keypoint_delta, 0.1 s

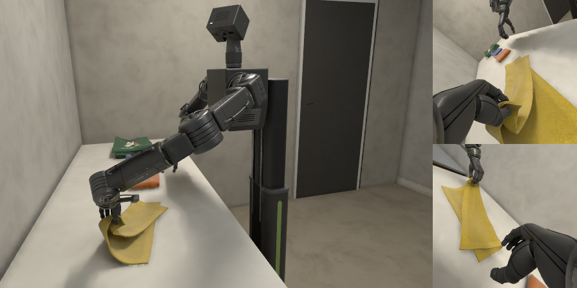R -222 431 1268, -10 98 -16, -84 -17 -51, 43, tips 12 11 104, 18 67 105, 3 68 105, -10 68 102, -23 70 92. L -323 458 854, -7 99 11, 24 12 -96, 0, tips 14 -40 102, 19 -53 107, 3 -47 105, -10 -43 102, -23 -43 92. Base. Camera 1372, 0 24 97, 100 2 0

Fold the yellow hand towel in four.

R500500500504501502496499498t500500500i500500500m500499500r500499500l500499500 L494500500496500502495499502t505470479i497528487m501511494r500501500l500499500
